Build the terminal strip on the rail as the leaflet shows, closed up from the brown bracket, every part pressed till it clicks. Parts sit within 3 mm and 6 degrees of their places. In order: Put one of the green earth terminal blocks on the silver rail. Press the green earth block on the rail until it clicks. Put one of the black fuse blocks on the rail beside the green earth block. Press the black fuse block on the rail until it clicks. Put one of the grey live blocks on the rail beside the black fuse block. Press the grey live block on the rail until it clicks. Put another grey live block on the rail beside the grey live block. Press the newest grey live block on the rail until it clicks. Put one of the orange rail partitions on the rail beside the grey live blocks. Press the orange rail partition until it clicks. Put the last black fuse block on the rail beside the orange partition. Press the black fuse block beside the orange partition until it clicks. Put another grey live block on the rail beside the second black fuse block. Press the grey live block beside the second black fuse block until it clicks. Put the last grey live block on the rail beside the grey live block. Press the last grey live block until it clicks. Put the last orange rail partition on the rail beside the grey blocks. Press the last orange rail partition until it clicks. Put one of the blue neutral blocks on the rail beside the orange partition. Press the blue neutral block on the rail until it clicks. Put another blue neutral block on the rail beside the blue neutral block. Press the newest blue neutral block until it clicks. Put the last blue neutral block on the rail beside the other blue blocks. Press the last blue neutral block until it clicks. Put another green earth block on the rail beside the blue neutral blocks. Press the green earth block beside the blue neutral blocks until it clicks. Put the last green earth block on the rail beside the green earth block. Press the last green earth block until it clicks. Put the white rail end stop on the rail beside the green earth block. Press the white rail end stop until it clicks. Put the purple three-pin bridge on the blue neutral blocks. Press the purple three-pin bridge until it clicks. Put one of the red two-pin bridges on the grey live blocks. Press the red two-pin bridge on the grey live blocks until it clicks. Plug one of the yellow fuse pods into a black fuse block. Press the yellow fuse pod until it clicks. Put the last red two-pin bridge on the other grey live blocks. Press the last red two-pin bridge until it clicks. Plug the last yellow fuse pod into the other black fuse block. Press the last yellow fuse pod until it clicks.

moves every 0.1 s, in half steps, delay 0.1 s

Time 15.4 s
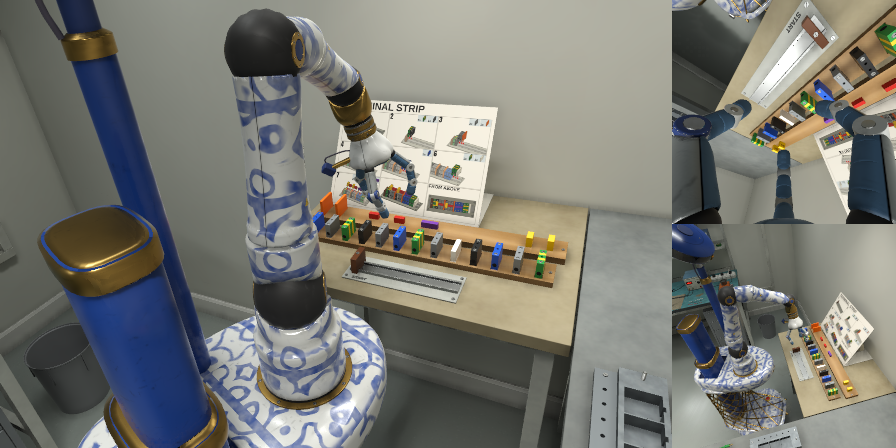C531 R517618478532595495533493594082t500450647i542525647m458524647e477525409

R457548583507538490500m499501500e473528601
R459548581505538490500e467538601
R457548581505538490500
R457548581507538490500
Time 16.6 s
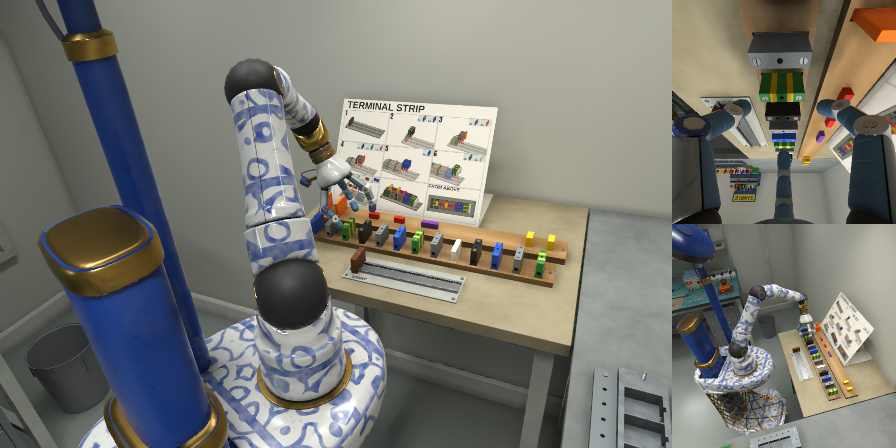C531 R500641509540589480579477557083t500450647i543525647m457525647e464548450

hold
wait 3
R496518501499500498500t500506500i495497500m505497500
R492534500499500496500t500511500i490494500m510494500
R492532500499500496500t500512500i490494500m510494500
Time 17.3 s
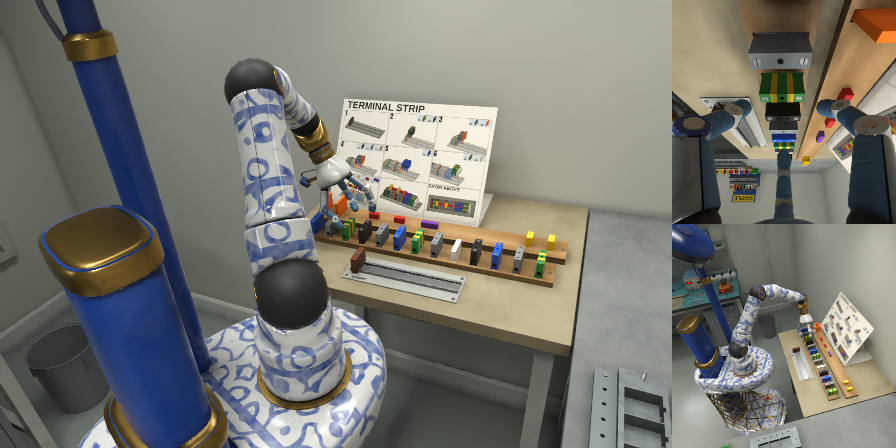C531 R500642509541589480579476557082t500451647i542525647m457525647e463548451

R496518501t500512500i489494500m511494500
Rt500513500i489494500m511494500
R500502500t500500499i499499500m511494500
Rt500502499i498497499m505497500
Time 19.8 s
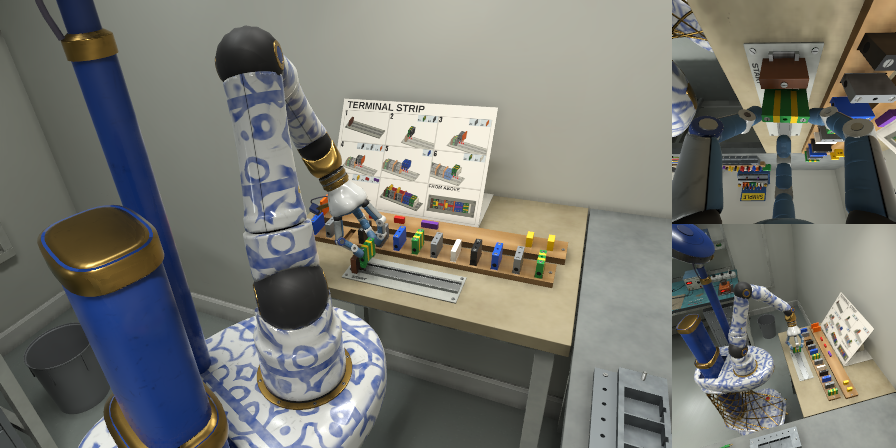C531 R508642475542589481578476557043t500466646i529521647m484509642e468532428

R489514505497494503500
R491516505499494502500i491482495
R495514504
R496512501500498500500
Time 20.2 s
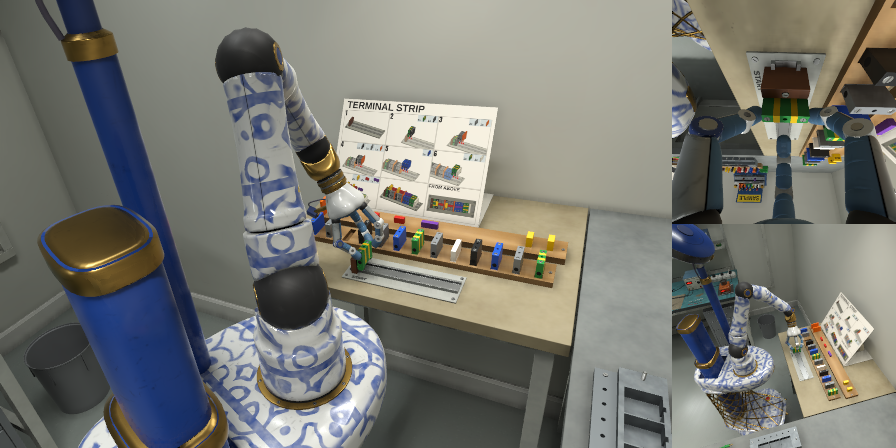C531 R507645476541589481576478560043t500466646i530520647m484509642e467533431

R498512501
hold
hold
hold
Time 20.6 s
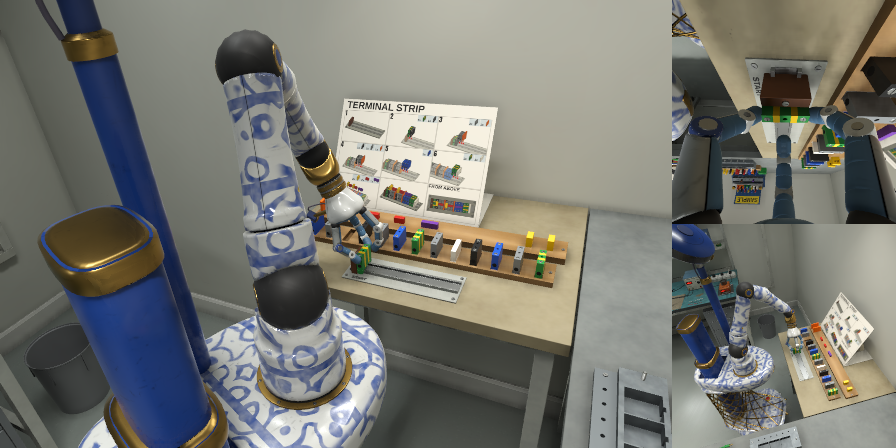C531 R507647476542589481576477561043t500466646i530520647m484509642e467534432

Rt500509498i490490497
R498498501t500503499i497496499
Rt500499500i501500500
R500498500t500499500i502500500m499501500
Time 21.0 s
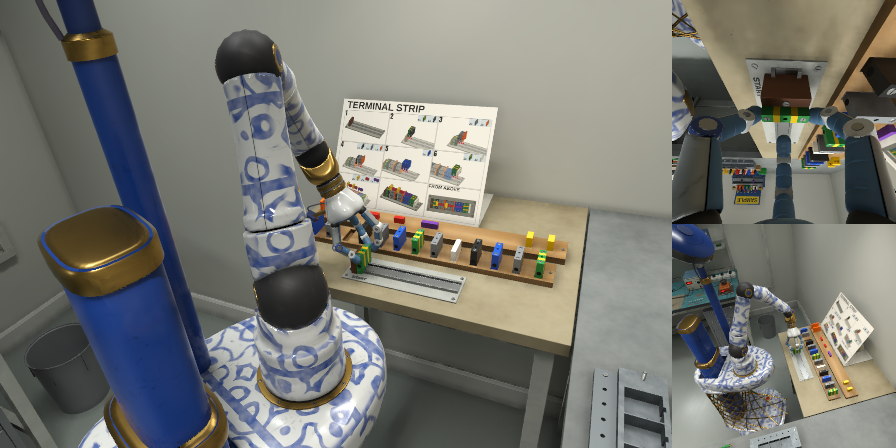C531 R506647476542589481576477561044t500465647i530522647m484509642e467534432

Rt500498500i502500500m498501500
R500498500501500502500t500498500i503500500m497502500
R500490500504494507500t500494500i506501500m492505502
R501482502507488517500t500493500i507501500m484509503
R505476511511482524500t500496500i504500500m484509504
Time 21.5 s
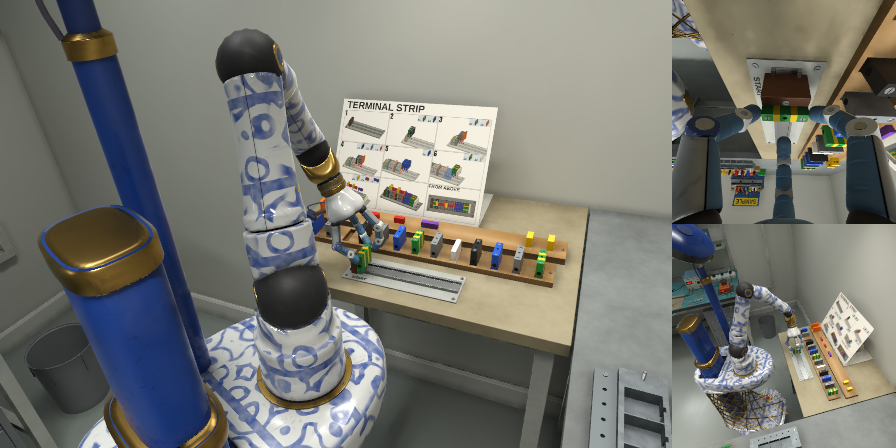C531 R506645476539591484575479563054t500460647i535522647m479512643e469532428

R512474521512478528500t500499500i501499500m488507502
R518484532515476529500
R521496536515476529500
R518504532515476529500m498501501
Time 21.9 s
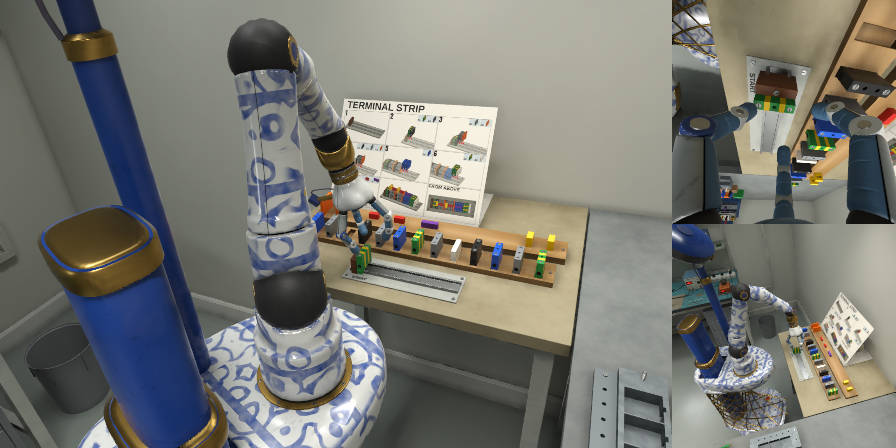C531 R508642480524597496569486571068t500457647i537522647m465520646e475530423

R510510522514478527500
R505520511509486518500
R503528503
R500528500
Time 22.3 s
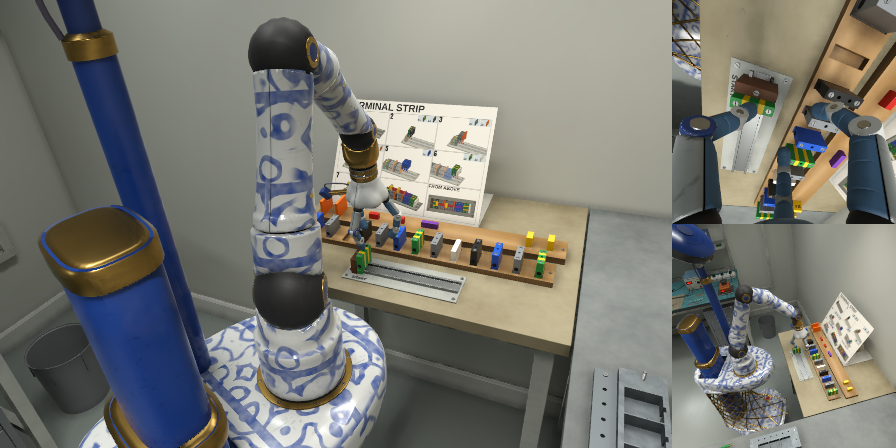C531 R510644486506600506559492580069t500458646i537522647m463521647e482530425

R500530500
R502528501t500498502
hold
hold
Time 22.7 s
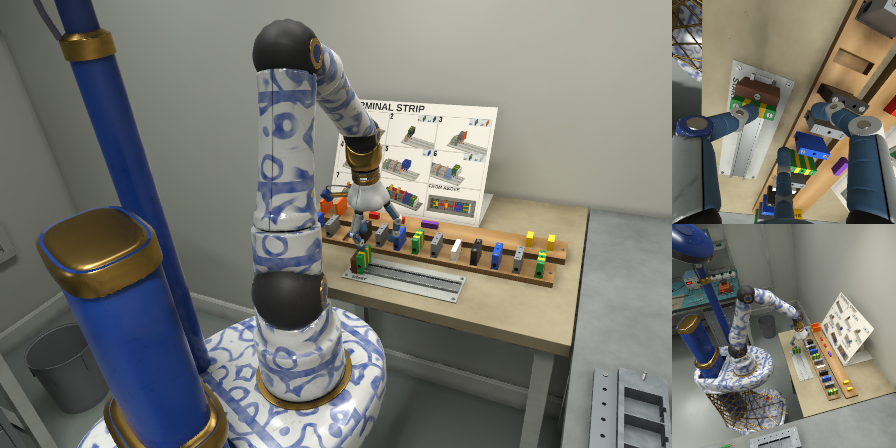C531 R510645485503600504559494580068t500459644i537522647m463521647e482531426

R501494504502510485500t500490504i505502500m495503500
R498466509497518474500t500486504i506503500m494504500
R495464535493522469500t500487502
R494480560491524467500t500497499e452524557
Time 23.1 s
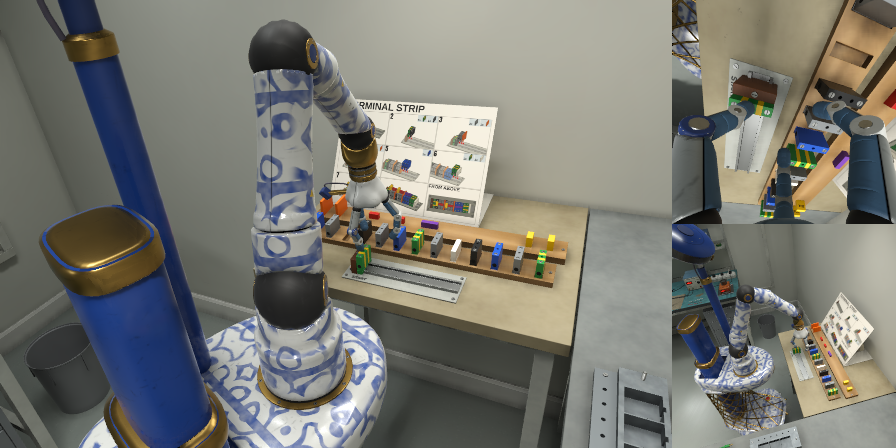C531 R510643486511599501564492577078t500451648i540523647m460523647e479531425

R497500576489526468500t500503499
R496506574489526468500t500504499
R496512553489524470500t500502499
R495516533490522472500
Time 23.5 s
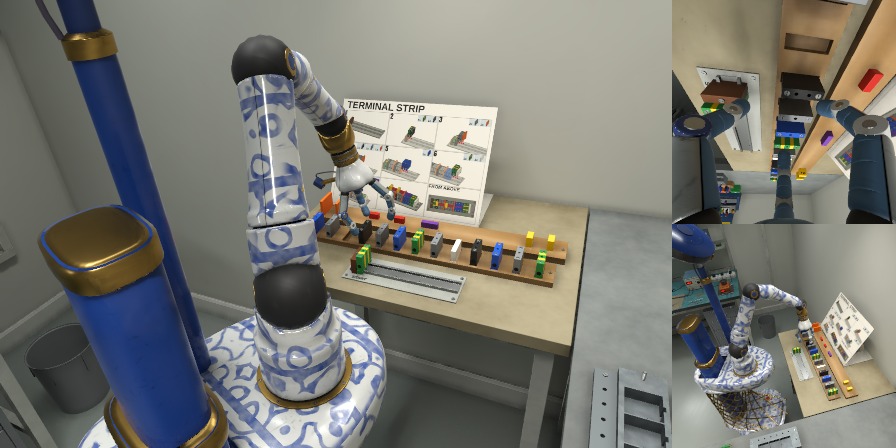C531 R510640500532594489574482565083t500449647i543525647m458525647e470539440

R496510514493514483500
hold
R502500499
hold
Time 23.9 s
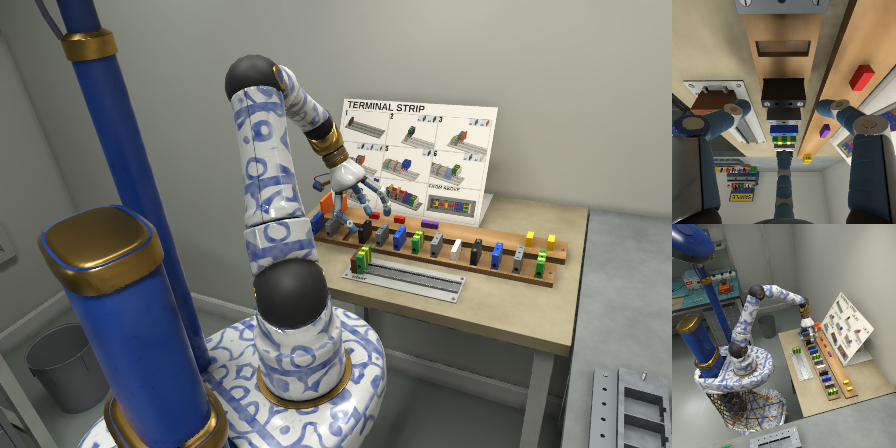C531 R509642504542589480578476557083t500450647i543525647m457525647e465546449

hold
hold
R499514498499500498500t500506500i495497500m505497500
R500528500t500511500i490494500m509494500
R500526500t500512500i490494500m510494500
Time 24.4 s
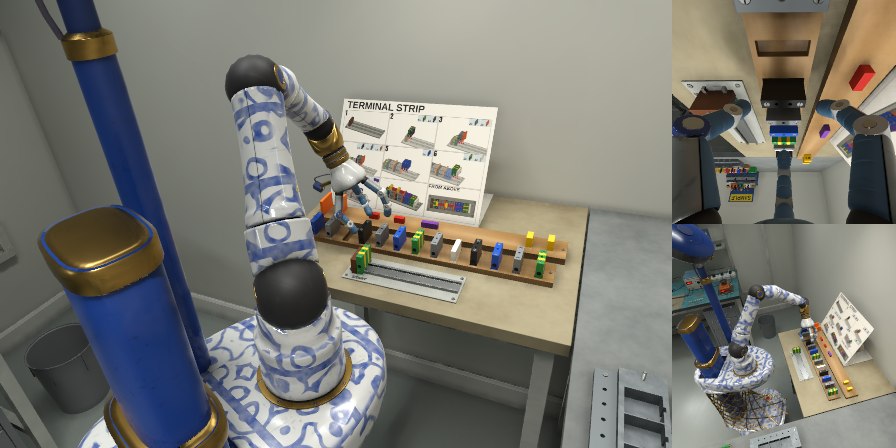C531 R509643504542589481578476558081t500451647i542524647m458524647e464546449

R500514500t500512500i489494500m511494500
R499506498t500512500i489494500m511494500
Rt500499500i500499500m511494500
Rt500502499i497496499m502499499
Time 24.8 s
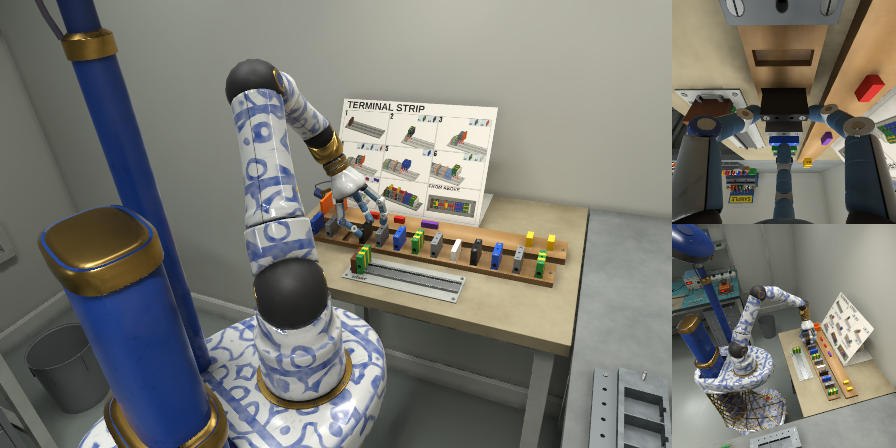C531 R509647504542588480578475558055t500464647i531520648m471517647e464548451

R502498499t500507497i491492496m504497497
R502480499t500512497i486490495m508495496
R499456498t500513496i485489494m510494495
R500426494m507496497
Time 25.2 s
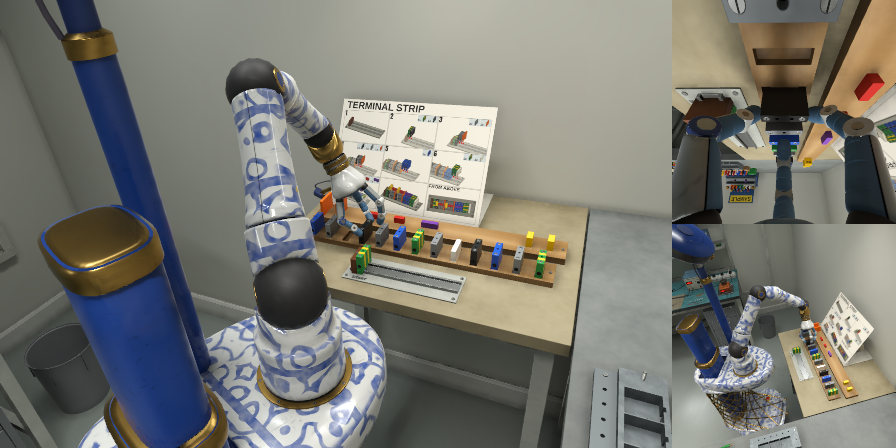C531 R509644504542588480578476558047t500465646i529520646m480512644e464546449

R501406483t500512497i489486496
R504404462
R505414438
R505438415i491484495
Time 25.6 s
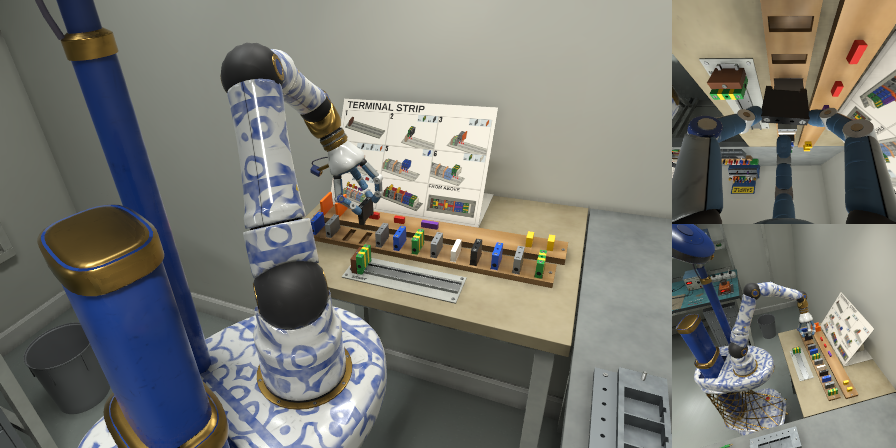C531 R510626498542589481578475558042t500465646i527522646m484509642e466536435

R507468402
R510512404
R508552419
R506580448i491484495
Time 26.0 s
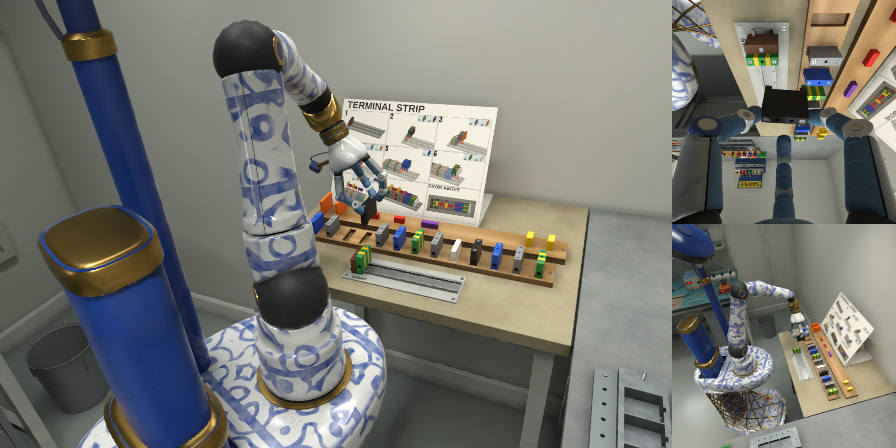C531 R511621480542589481578475558042t500465646i528521646m484509642e469529422

R502590472
R501578489
R501554496i491483495
R501526498
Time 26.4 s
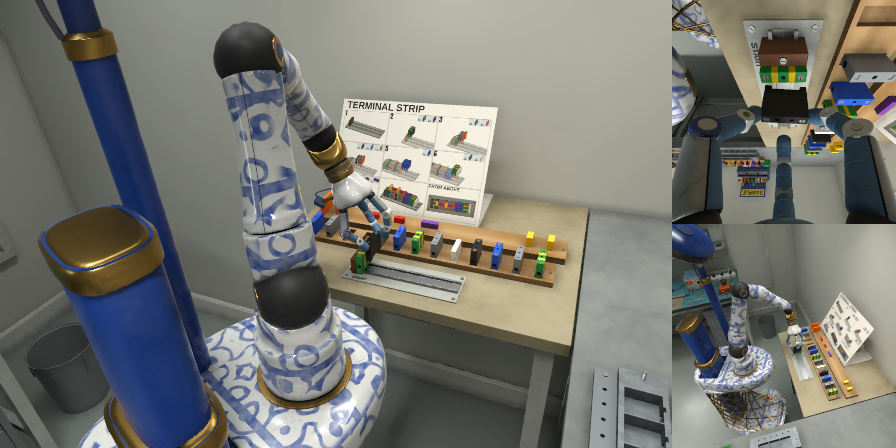C531 R512639473542588480578476558042t500465647i528520646m484509642e468531426

R500508500
hold
hold
R493506504498498501500
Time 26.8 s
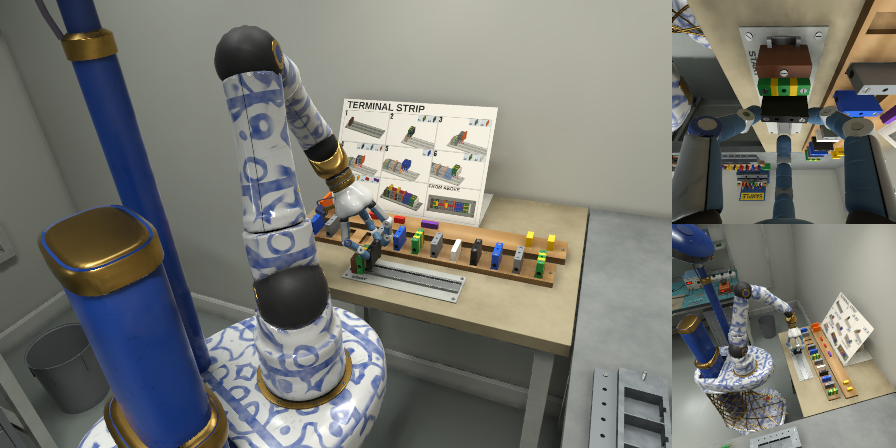C531 R512642473542589480578476558043t500465647i529520646m484509642e468532428

R489514505496496501500
R490516507496496501500
R495512504496498501500
R496510501i491483495
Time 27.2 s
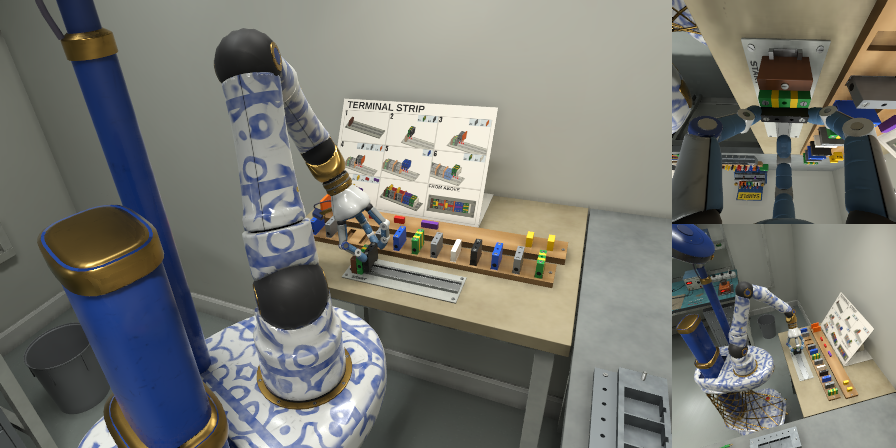C531 R510645474542588479577477560043t500465647i529520646m484509642e467533431

R498512501
hold
hold
hold
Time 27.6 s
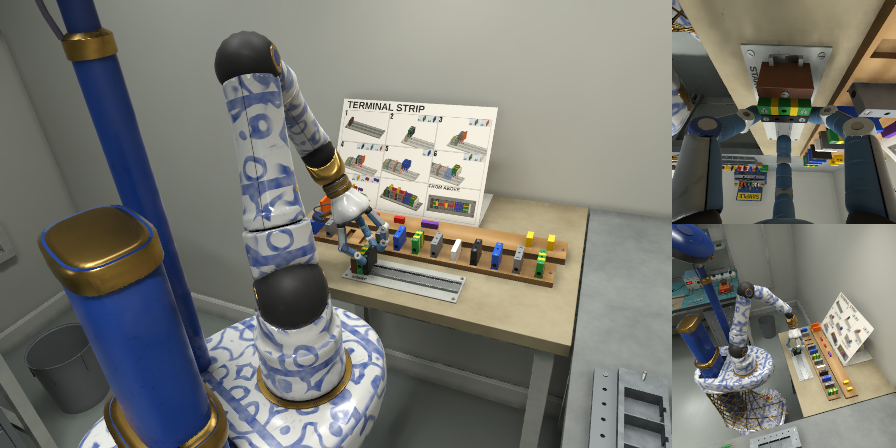C531 R510647474542588478577478560043t500465647i530519646m484509642e466535433

R500498500t500509497i491491497
Rt500503499i498496499
R500498500t500499500i501500500
R500498500t500499500i502500500m499501500
Rt500498500i502500500m498501500
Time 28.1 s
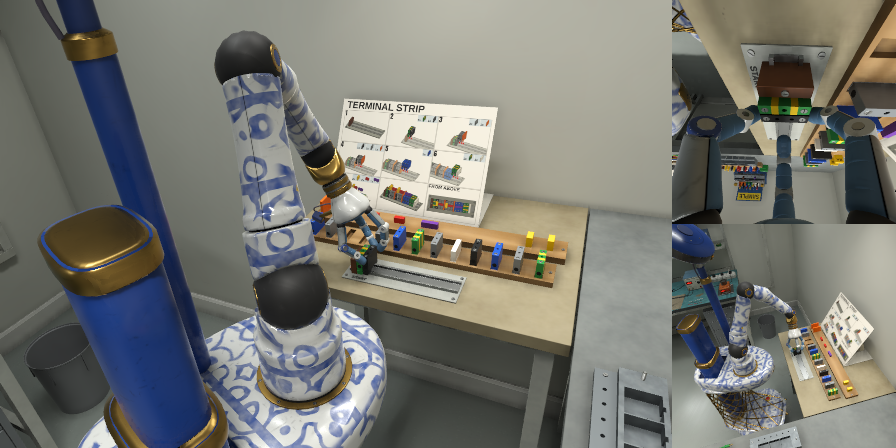C531 R510647474542588478577478560044t500464647i530521646m484509642e466534433

R500498500t500498500i502500500m497502500
R500490500505492509500t500495500i505502500m492505502
R501482504509484518500t500494500i506502500m484509504
R505476511513480525500t500496500i504501500m484509504
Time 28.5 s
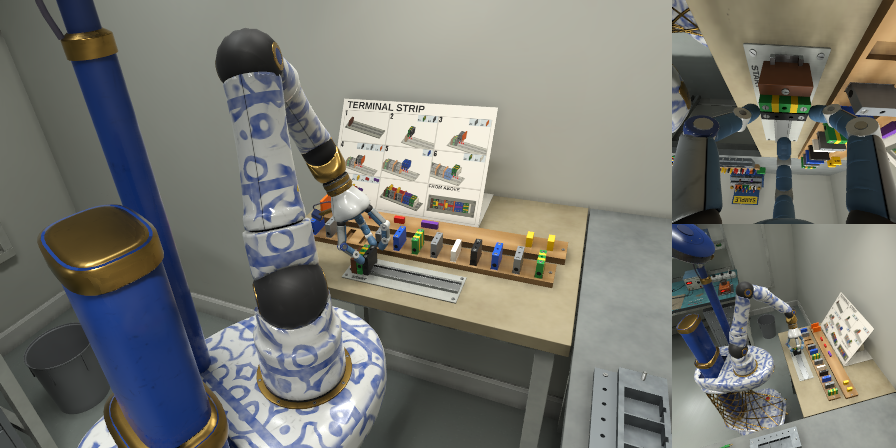C531 R510645475539590482575480563054t500459647i534522647m479512643e467533431

R510476520515478529500t500499500i502499500m488507503
R517484530515476531500t500501500i500499500m493504501
R521496536515478529500
R517504530515478529500
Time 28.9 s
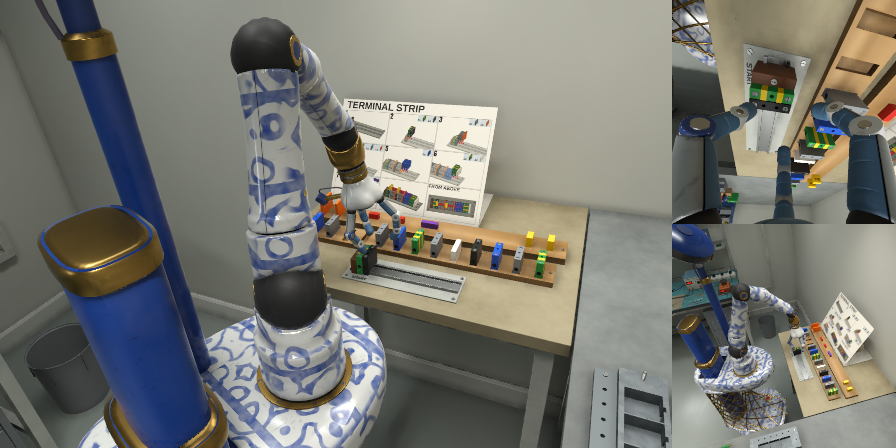C531 R512642481519598498566489574068t500457647i537522647m464520646e477530423

R512510519516478527500
R507520509511486518500
R501528504
R498528501
